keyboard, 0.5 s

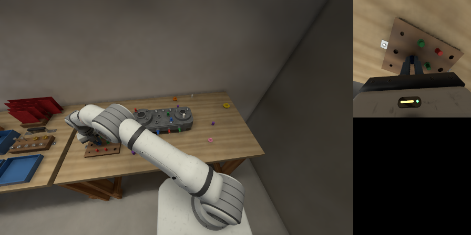R -483 690 388, 0 100 0, 79 0 61, 10. Base. Head -3 49. Camera 725, 0 76 65, 100 0 0

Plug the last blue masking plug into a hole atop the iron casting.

> d20 r57 w8 x10
